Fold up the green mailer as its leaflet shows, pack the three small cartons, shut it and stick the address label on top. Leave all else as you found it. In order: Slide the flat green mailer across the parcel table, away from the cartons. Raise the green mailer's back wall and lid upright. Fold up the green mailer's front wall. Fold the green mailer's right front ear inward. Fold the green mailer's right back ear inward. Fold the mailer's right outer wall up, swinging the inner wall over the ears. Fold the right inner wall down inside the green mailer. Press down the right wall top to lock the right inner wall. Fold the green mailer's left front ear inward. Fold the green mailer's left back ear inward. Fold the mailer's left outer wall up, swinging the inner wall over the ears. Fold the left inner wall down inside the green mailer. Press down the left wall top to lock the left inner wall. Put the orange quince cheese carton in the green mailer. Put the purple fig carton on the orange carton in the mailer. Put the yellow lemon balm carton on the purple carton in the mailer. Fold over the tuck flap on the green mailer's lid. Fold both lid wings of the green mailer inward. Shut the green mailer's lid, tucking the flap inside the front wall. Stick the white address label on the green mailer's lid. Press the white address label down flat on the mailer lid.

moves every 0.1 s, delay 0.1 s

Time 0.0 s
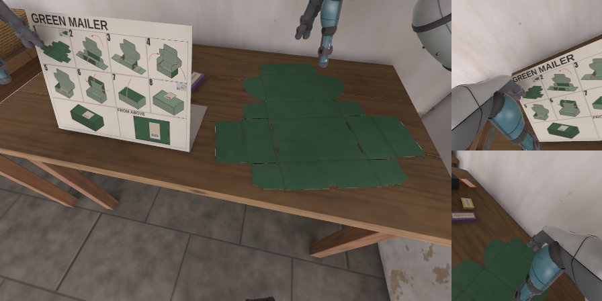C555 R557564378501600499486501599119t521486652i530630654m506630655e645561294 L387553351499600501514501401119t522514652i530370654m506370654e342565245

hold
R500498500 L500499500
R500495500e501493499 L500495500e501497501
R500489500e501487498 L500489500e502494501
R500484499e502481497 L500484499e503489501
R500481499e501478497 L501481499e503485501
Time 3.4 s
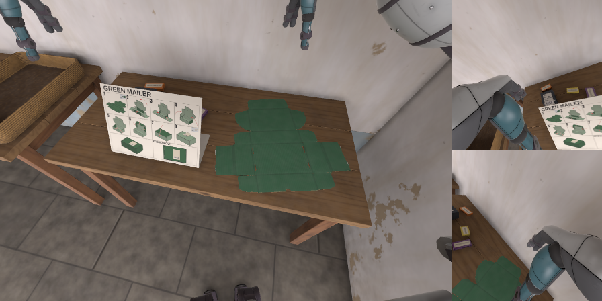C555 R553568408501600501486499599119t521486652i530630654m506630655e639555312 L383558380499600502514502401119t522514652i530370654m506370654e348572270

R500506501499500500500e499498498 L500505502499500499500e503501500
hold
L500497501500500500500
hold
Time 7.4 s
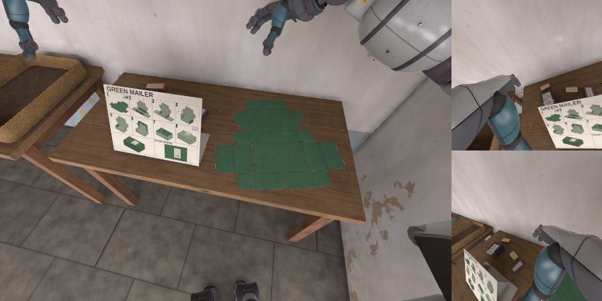C555 R517571400426564479488518598119t521456630i530660630m506660632e641565309 L382561383500600500514500401119t521545630i530340630m506340632e349574272

R477483493483508532500e505512491
R482479496482509534500e505511490
R487477500480509535500e505512489
R494476504478510536500e504512489
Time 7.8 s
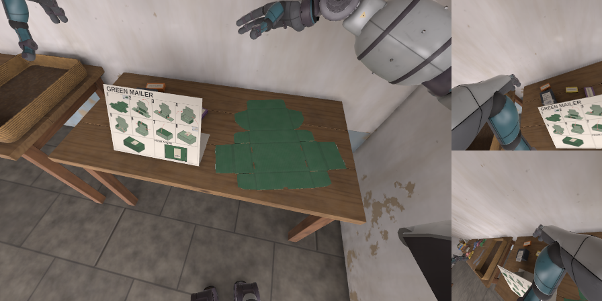C555 R510562399406525478488535593119t521456630i530660630m506660632e643569306 L382561382500600500514500401119t521545630i530340630m506340632e349574272

R499475509477511536500e504512490
R505474513477511537500e504511491
R509474516478511537500e503510492
R513474520479512536500e501508494
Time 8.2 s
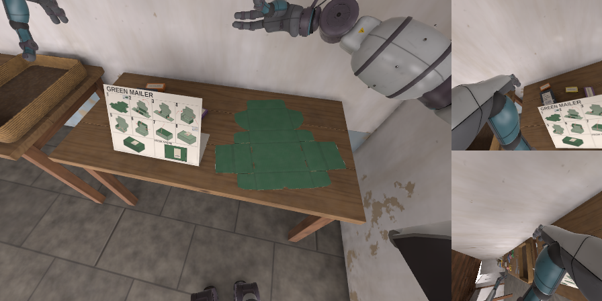C555 R511547405407464497476556579119t521456630i530660630m506660632e644573302 L382561382500600500514500401119t521545630i530340630m506340632e349574272

R517476523480513534500e500506496
R522483526480513532500e499506498
R526491528480514531500
R528499529479515529500
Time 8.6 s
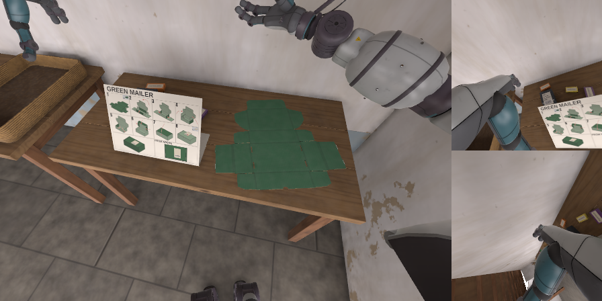C555 R520539416428434524465563569119t521456630i530660630m506660632e644576301 L382561383500600500514500401119t521545630i530340630m506340632e349574272

R527507526479515525500e500501500
R524512521480513520500e500500500
R516515515482509515500e500500500
R508513509484505510500e500498501
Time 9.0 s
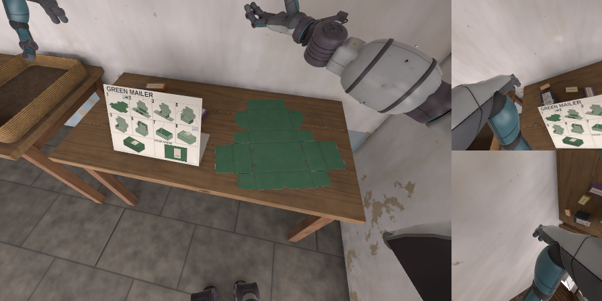C555 R532544427458429556456570556119t521456630i530660630m506660632e643576301 L382561383500600500514501401119t521545630i530340630m506340632e349574272

R502513505485503507500e500497502
R499514502486502506500e500497502
R497515500486501505500e500496501
R496515499485500504500e501496501
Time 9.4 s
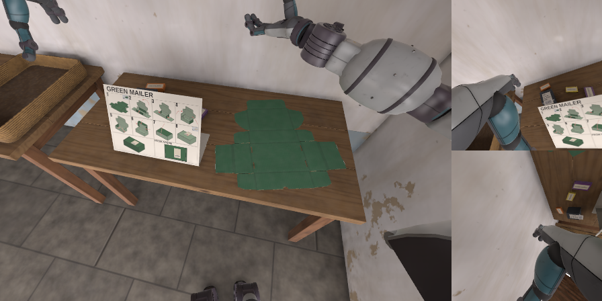C555 R532549428464437569451575544119t521456630i530660630m506660632e644576301 L382561383500600500514500401119t521545630i530340630m506340632e349574272

R495517497485499503500e501496501
R493521496484498503500e500497502
R494520497482499505500e500496502
R498523499476502509500e498496504
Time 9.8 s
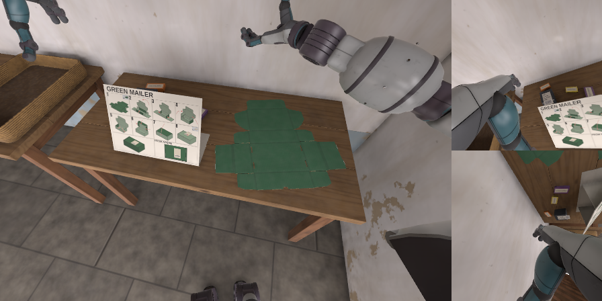C555 R530557427466452581447581526119t521456630i530660630m506660632e644574302 L382561383500600500514501401119t521545630i530340630m506340632e349574272

R504530502469507515500e496497506
R508534501462512520500
R510535498459515522500
R509535492459517521500
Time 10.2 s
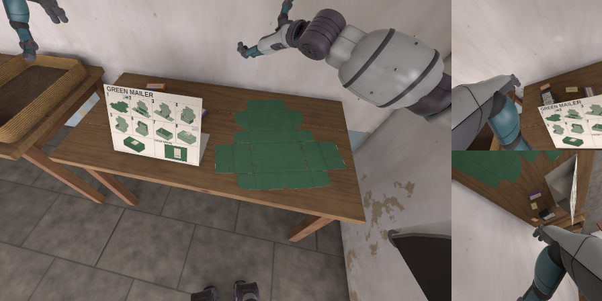C555 R533573428487491599428570497119t521456630i530660630m506660631e642574305 L382561383500600500514500401119t521545630i530340630m506340632e349574272

R507532486461517519500e493497510
R504529479463517516500e493496510
R503524475464517514500e493496510
R501521471466517513500e492498510
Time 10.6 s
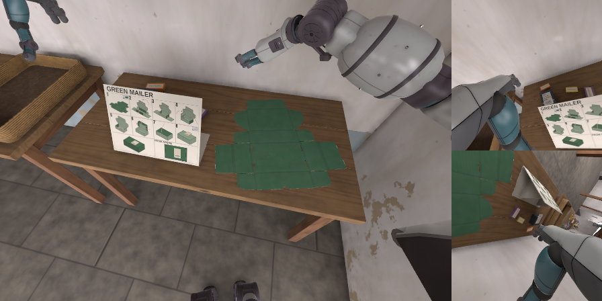C555 R536587420506542591412545485119t521456630i530660630m506660631e639573308 L382561383500600500514500401119t521545630i530340630m506340632e349574272

R500516469467516511500
R498512467469515509500
R498508467471514507500
R499506467473514505500
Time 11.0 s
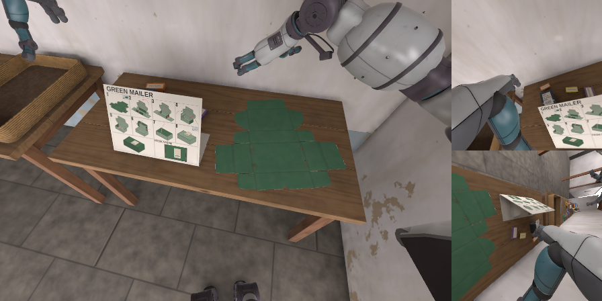C555 R536594405514577562404526489119t521456630i530660630m506660631e637572311 L382561382500600500514500401119t521545630i530340630m506340632e349574272

R501501471475513503500
R503496477478513502500e492501507
R507493487482514502500e490505507
R513492501488516501500e490508506
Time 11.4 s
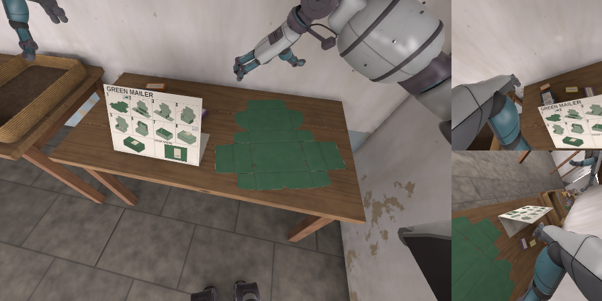C555 R537594394520592533402521500119t521456630i530660630m506660631e634573314 L382561383500600501514501401119t521545630i530340630m506340632e349574273

R517492515495515500500e491509505
R519492523500513499500e491510504
R519494524503511499500e492510503
R517495522504509499500e494509502
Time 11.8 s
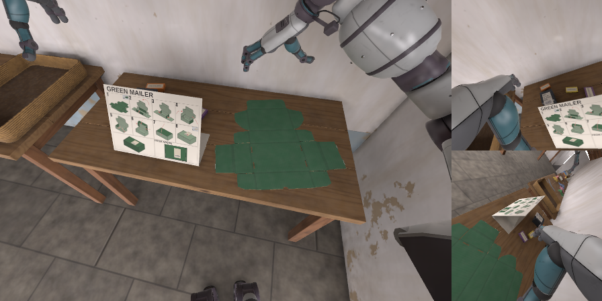C555 R545591401525594525404521518119t521456630i530660630m506660632e630577315 L382561383500600500514500401119t521545630i530340630m506340632e349574272

R514496519504507499500e496507501
R512496515503506499500e497505501
R510498511503505499500e498504500
R508500507502503499500e498503500
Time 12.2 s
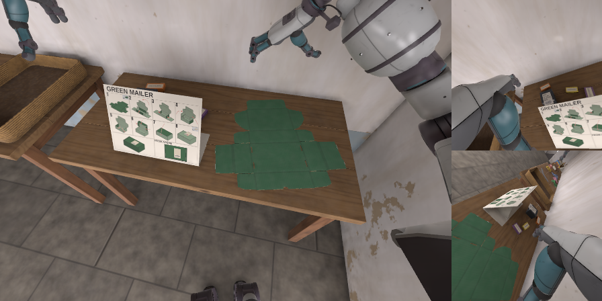C555 R551589408528592526406521528119t521456630i530660630m506660632e629579315 L382561382500600500514500401119t521545630i530340630m506340632e349574272

R504499504
hold
hold
R500500500
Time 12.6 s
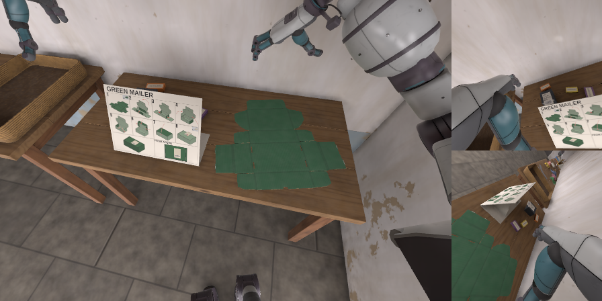C555 R551589409529592527406521529119t521456630i530660630m506660631e629579315 L382561383500600500514500401119t521545630i530340630m506340632e349574272

R500500500500501500500
hold
R500500500 B493499492
B481496477
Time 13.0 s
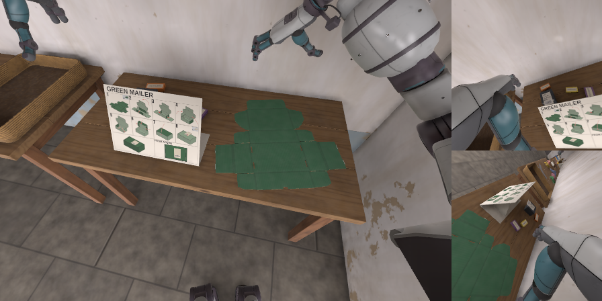C555 R551589408529592526407521529119t521456630i530660630m506660631e629579315 L382561382500600500514500401119t521545630i530340630m506340632e349574272

B467494459
B454492444
B445491434
B441491429
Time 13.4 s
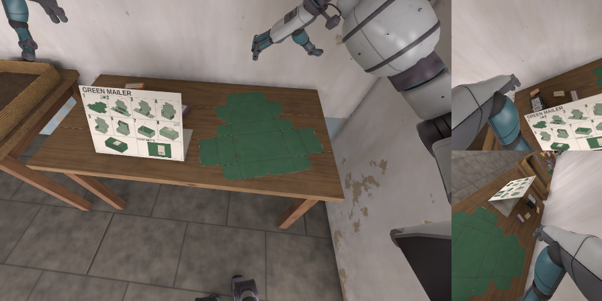C555 R552589408529592526407521530119t521457631i530660630m506660631e629579315 L382561382500600500514500401119t521545630i530340630m506340632e349574272

B443492431
B450493438
B460494450
B473495466
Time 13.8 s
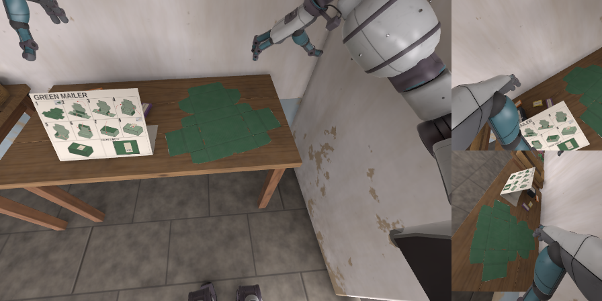C555 R551589409528592527407520529119t521457631i530660630m506660632e628579316 L382560383499600500514501401119t521545630i530340630m506340632e348574274

B487497484
hold
hold
hold
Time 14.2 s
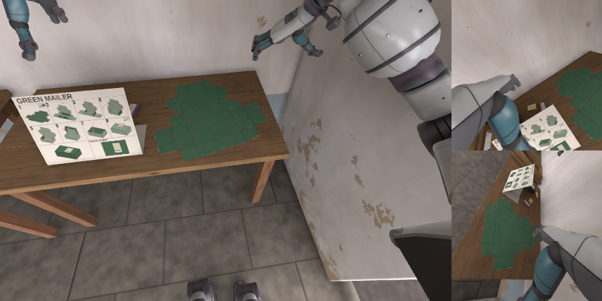C555 R551590408529592526407521529119t521457631i530660630m506660631e629579314 L382562382499600500514500401119t521545630i530340630m506340632e349574272

hold
hold
hold
hold
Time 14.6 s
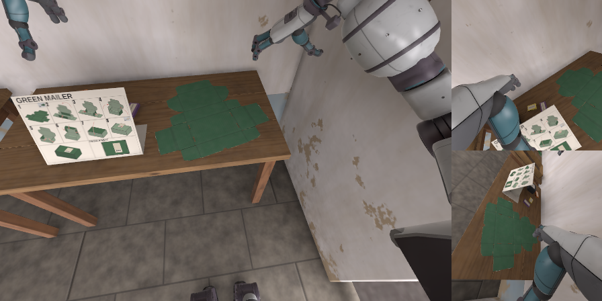C555 R551589409529592527407521530119t521457631i530660630m506660631e628579316 L382561383500600501514501401119t521545630i530340630m506340632e348574273

hold
hold
hold
R497510506496505504500t501503503i500496504m500496504 L505516507499501502500t500496502i500504503m500504503
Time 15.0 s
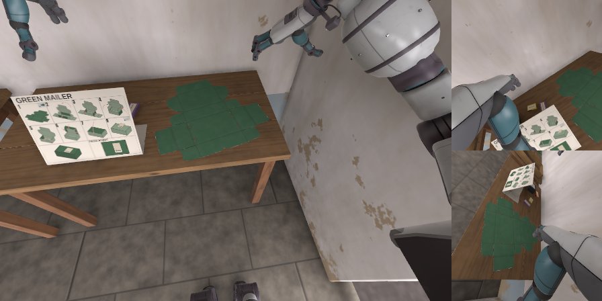C555 R551589409529592526407521530119t521457631i530660630m506660632e629579315 L382561383499600500514500401119t521545630i530340630m506340632e349574272

R494521513493511508500t501506507i500493507m500493507 L509532515498503503500t500493506i500507507m500507507
R491530519490513510500t501510510i500490509m500490509 L511545522497504504500t500490510i500510510m500510510
R491529521490513510500t500511508i500489509m500489509 L510543524497504504500t500489510i500511510m500511510
R491527519491513510500t500511507i500489509m500489509 L510542522498504505500t500488509i500512509m500511509
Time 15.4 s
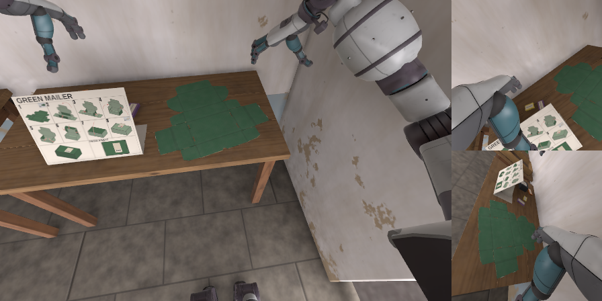C555 R548599414520597511410514542119t522465639i530651639m506651641e623584318 L386576390495600497510497401119t521535639i530349640m506349641e352579275

R492527517491514510500t500509506i500488509m500489509 L511542520498504505500t500490506i500512508m500512508
R492526516492514510500t500506504i500488508m500489508 L512541518498504505500i500512508m500511508
R492527517491513510500t500504502i500488507m500488507 L513541517498504504500i500512508m500512507
R493529517491513510500t500502501i500490506m500494503 L513543516498504504500t500498501i500510506m500507504
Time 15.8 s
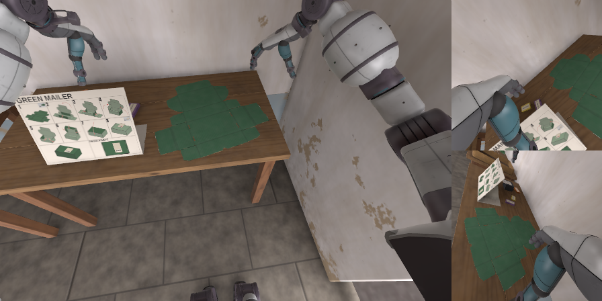C555 R544610421507600495419509557119t522475645i530636650m506637651e616590320 L390593398488599493505494400119t521525645i530363650m506363651e358585280

R492529518491513510500t500503502i500496503m500494503 L514544516498504504500t500497502i500505503m500506503
R492528517492514510500t500505503i500496502m500496502 L515544513498504505500t500494504i500504502m500503502
R492528517492513510500t500508505 L517543510498504505500t500492505
R493528516491513510500t500507504i500496502 L519543507498504505500i500504501m500502500e512512506
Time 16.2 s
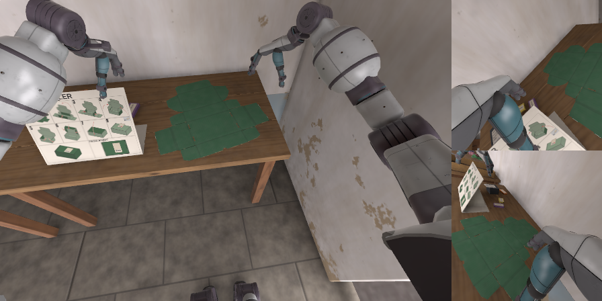C555 R540622427490598481430506571119t521480649i530628654m506631654e609595321 L396611403481598491499490400119t521520649i530370653m506369654e363591283

R493528516491513510500t500513503i500492502m500494501 L520542506498504504500t501487503i500509503m500506501
R492529516491514510500t500502501i500503499m500500501 L520543504497504504500t501496501i500499500m500501500
R492529517491514510500t500501500m500501500 L521543502497504504500m500499500
R492529516491513509500t500497500 L523542500498504504500
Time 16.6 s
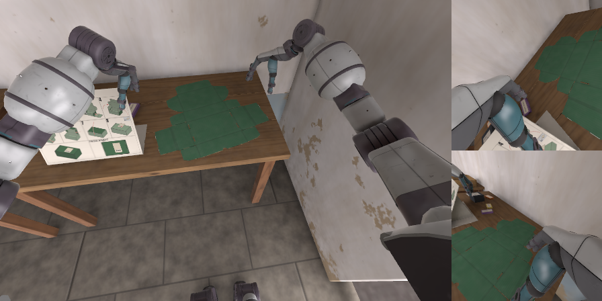C555 R536633433472592472443508582119t521486652i530628654m506629655e601600323 L404628405475596488495486401119t522512652i530373654m506371655e369596285

R493529516491513509500 L522542499498504504500t500502500
R493529515491514510500 L524542498498504504500
R492529516492514510500 L523541498498504504500
R493530516492514509500 L522541497498503504500e514512504
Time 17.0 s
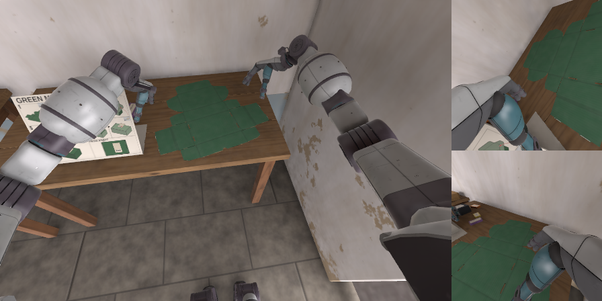C555 R532644440454582467458513590119t522487652i530630653m506630654e593603325 L413645404468594486490482402119t522514652i530371654m506370654e375603286

R492531515491513509500 L519541498498503504500
R492535514491513509500 L515538499498502503500
R493539513493512508500 L509538499499502502500
R495542508496508505500 L504537499
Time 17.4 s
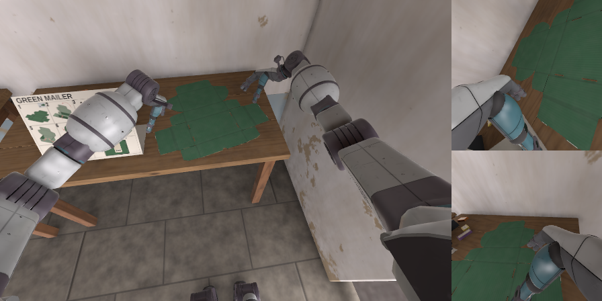C555 R528660446436570467474521594119t522487652i530630653m506630654e583604327 L419663404463592485488479403119t522514652i530371654m506370654e380608287

R497538504499504502500 L501534499
R499525501500501500500 L500521500
hold
hold
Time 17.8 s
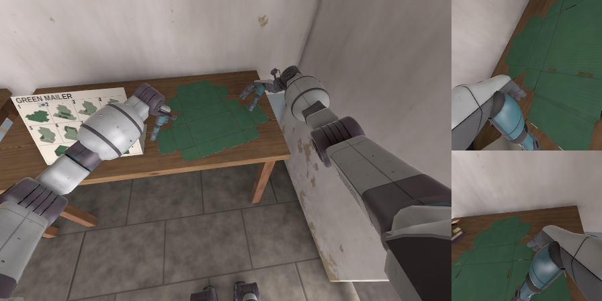C555 R528669446435569468475521595119t522487652i530630653m506630654e577604329 L419671404463592485488479403119t522514652i530371654m506370654e383611285

hold
hold
hold
Le503504499
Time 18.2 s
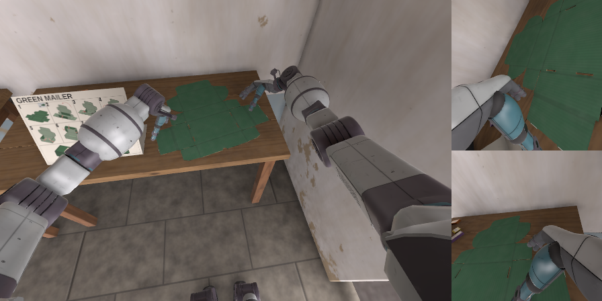C555 R528669447435569468475521595119t522487652i530630653m506630654e577604329 L419671404463592485487479403119t522514652i530371654m506370654e382611285

Le512515495
Le521525492
L501500500e526529491
Le528528491
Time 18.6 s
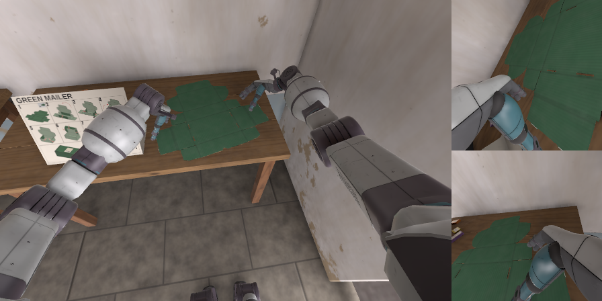C555 R528669447435569468475521595119t522487652i530630653m506630654e577604329 L419670404464592485487479403119t522514652i530371654m506370654e389619283

Le530526492
Le532524493
Le534523494
Le536522495
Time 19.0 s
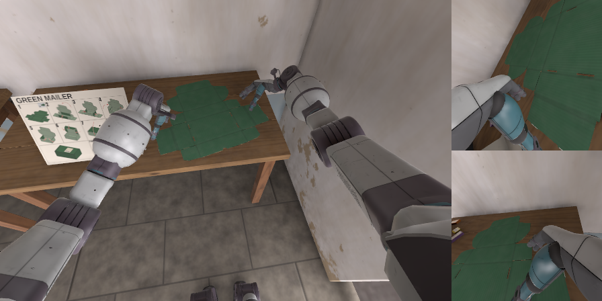C555 R528669447435569468475521595119t522487652i530630653m506630654e577604329 L419670404464592485487479403119t522514652i530371654m506370654e402630279

L501500500e537520496
Le539517497
Le540515498
Le536512499
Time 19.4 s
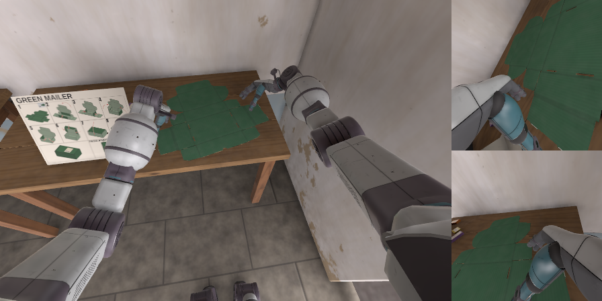C555 R528669447435569468475521595119t522487652i530630653m506630654e577604329 L419670404464592485487479403119t522514652i530371654m506370654e417637278

hold
hold
L499499501
L500500500500500500500
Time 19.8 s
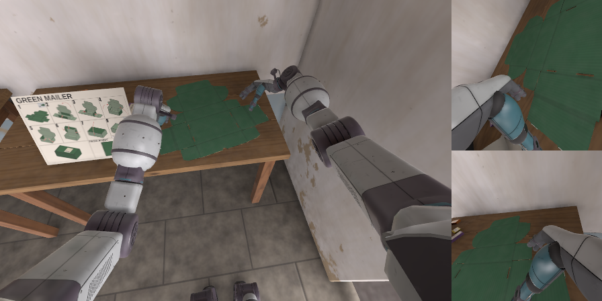C555 R528669447435569468475521595119t522487652i530630653m506630654e577604329 L419670404463592485488479403119t522514652i530371654m506370654e422638278

hold
hold
hold
Re494503499
Re490505499
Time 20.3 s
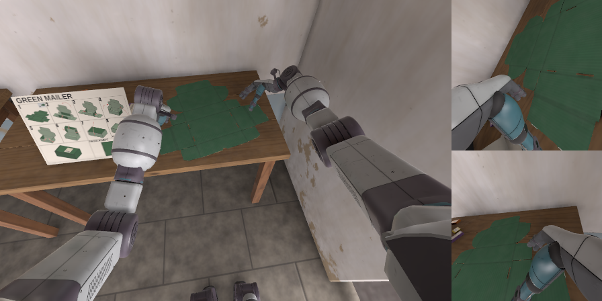C555 R528669447435569468475521595119t522487652i530630653m506630654e577604329 L419670404464592485488479403119t522514652i530371654m506370654e422638278

hold
Re494503500
hold
hold
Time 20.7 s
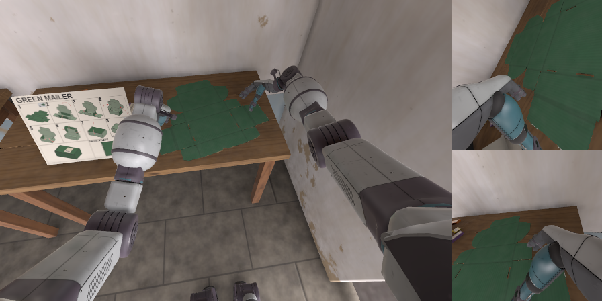C555 R528668447435569468475521595119t522487652i530630653m506630654e574606329 L419670404464592485488479403119t522514652i530371654m506370654e422639278

hold
hold
R500501500 L500501500
R501504500 L500504501
R501506499 L500506501e495499500
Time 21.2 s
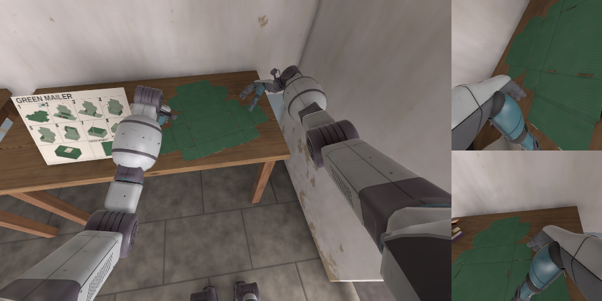C555 R528669447435569468475521595119t522487652i530630653m506630654e574605329 L419671404464592485488479403119t522514652i530371654m506370654e422639278

R501506499 L500506501e492498500
R500506499 L499505501e491497500
R500505500 L500506501e491497500
R500506500 L500506501e490497500
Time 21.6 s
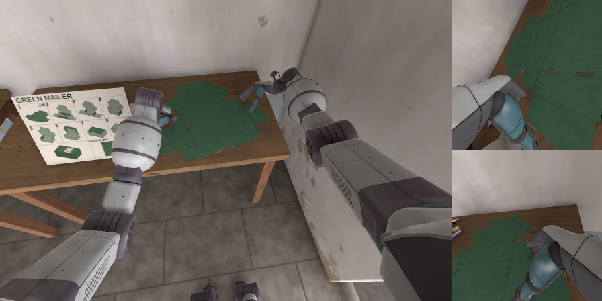C555 R528671446435569468475521595119t522487652i530630653m506630654e573605329 L419673404463592485488479403119t522514652i530371654m506370654e419637278

R500506500 L500506500e491498500
R500506500 L499505500e494499499
R500505501 L500505500
R500506500 L501506500
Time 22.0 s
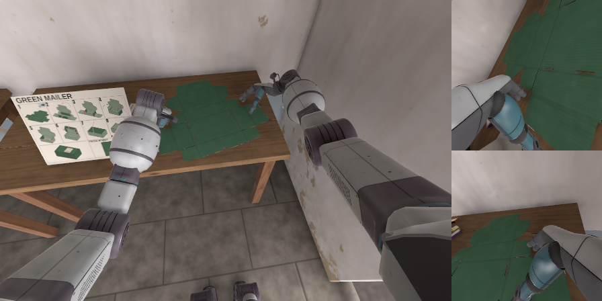C555 R528674446435569468475521595119t522487652i530630653m506630654e572604330 L419675404463592485488479403119t522514652i530371654m506370654e416637277

R500506500 L501506500
R500500500 L500500500
hold
hold
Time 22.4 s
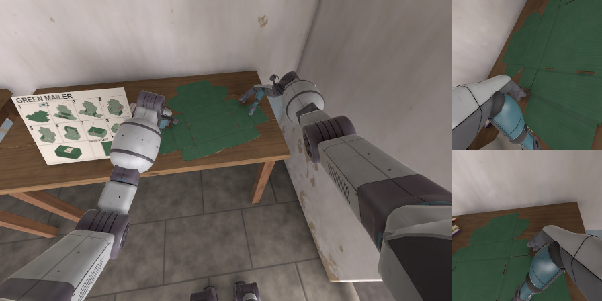C555 R528674446435569468475521595119t522487652i530630653m506630654e571604331 L419676404464592485487480403119t522514652i529371654m506370654e417637277

hold
hold
Li501498499
hold
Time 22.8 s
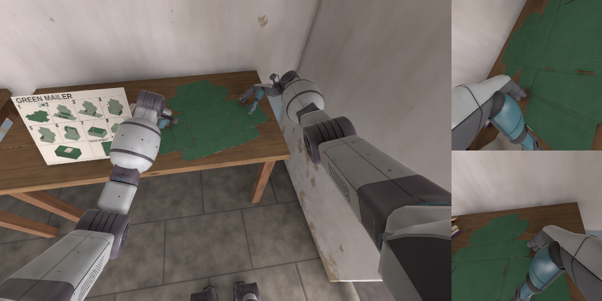C555 R528674446435569468475521595119t522487652i530630653m506630654e571604330 L419676404464592485488479403119t522514652i530371654m506370654e417637277

R500501497 L502501499i500499500
R499502494500501501500 L504502498
R498504490 L508503496i500497499
R496502488 L512503495499501500500i501497499
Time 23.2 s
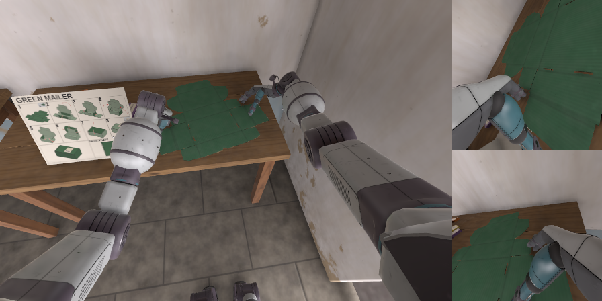C555 R528675444435569468476521595119t522487652i530630653m506630654e573608327 L420676404464592485488480403119t522514652i528370653m506370654e417638277

R500501479500502500500 L513503490499502500500i502499500
R507501468500504500500 L511502483499504500500
R513501459500505500500 L509502477499505500500i503501500
R515501455500505500500 L510501475499506500500
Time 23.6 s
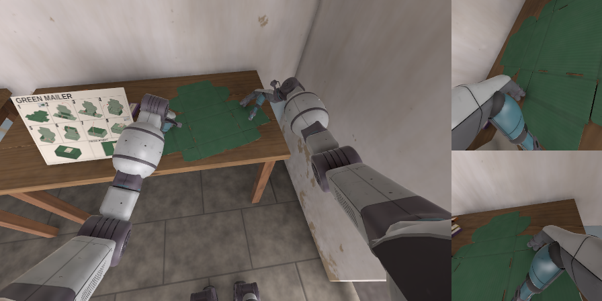C555 R530675433434570472481520596119t522487652i530630653m507632654e583624311 L425677398463592487484480403119t522514652i528369653m506370654e417641271

R514500454499505501500m499498501 L509501476499506500500i503502501
R513500455499505501500m499498501 L508502477498506500500i503499500
R513501456499505501500m499497500 L508502477498506500500
R514501456499505501500 L509502476498506500500i502499500
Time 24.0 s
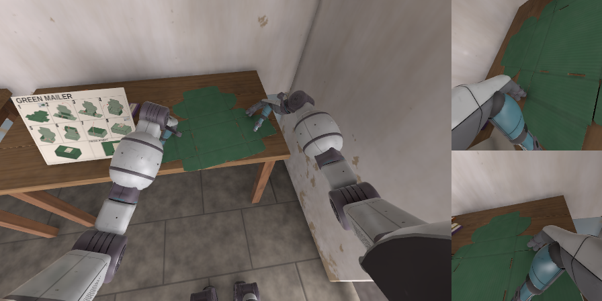C555 R535675415432570478488520597119t522487652i530630653m506631655e595635289 L428677389462592491476480405119t522514652i530369653m506370654e414644263

R515501455499505501500 L509502475498506500500
R514501455499505501500 L509502475498506500500
R513501457499505501500 L508502476499506500500
R513501459499505501500 L508502477499506500500i502501501
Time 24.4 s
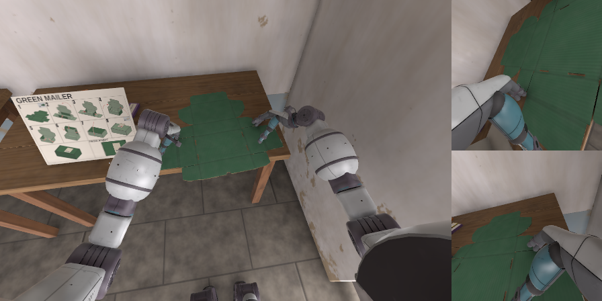C555 R540675397430570483496520598119t522487652i530630653m505629654e604641269 L432677380462592494468480407119t522514652i530369653m506370654e412646255

R512501464499504501500m500500501 L506502481498505500500
R509501472499503500500 L505502485498504501500i501502501
R507502478499503500500 L504502488498503501500
R507502480 L504502488498503500500
